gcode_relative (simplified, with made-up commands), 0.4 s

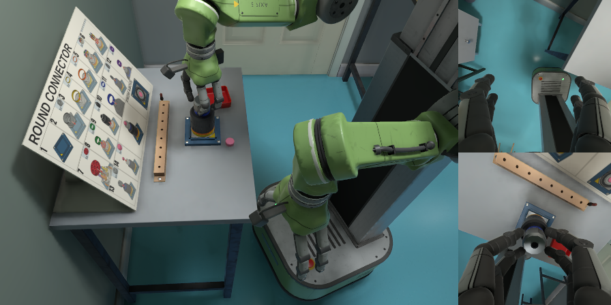R 424 -190 120, 0 0 -100, 12 -99 0, 34, tips 19 -25 146, 18 25 147, -18 25 146, -18 -25 146. L 404 201 154, 0 0 -100, 0 -100 0, 126, tips 18 74 147, 18 -74 147, -18 -74 147, -18 74 147. Base. Camera 627 383 749, -26 -52 -81, -92 40 4

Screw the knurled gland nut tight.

T1 G91 G1 X-0.4 Y-0.5 Z-1.8 A0.0 B0.1 C-2.6 S24.3
T1 M100 (thumb) 0.0 4.0 0.0
T1 M100 (index) 0.0 -5.1 -0.1
T1 M100 (middle) 0.0 -3.8 -0.8
T1 M100 (ring) 0.0 5.1 0.1
